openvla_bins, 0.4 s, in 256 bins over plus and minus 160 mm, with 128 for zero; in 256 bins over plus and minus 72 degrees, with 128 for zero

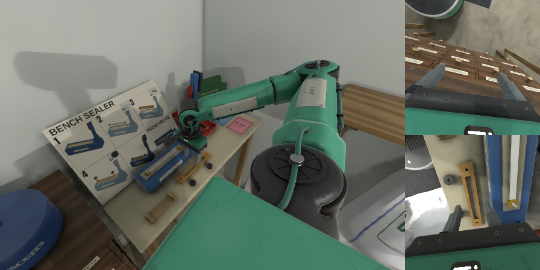R -40 84 721, 0 73 68, -78 -43 46, 46. L -514 517 144, 0 73 68, -56 56 -61, 110. Base. Head -56 43. Camera 629, 1 -73 -68

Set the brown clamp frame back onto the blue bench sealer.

130 152 151 128 128 128 106 128 128 128 128 128 128 255 128 128 128 128 128
